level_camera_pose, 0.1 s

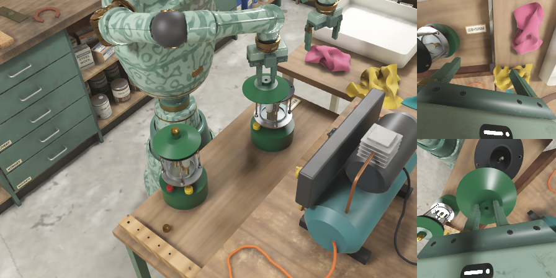R 120 864 1075, 0 100 1, 99 0 17, 29. L 333 901 1316, 0 100 0, 86 0 51, 110. Base. Camera 1209, -5 72 69, 100 6 0
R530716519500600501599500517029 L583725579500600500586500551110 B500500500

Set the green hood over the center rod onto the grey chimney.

R536711533500600501599500517000
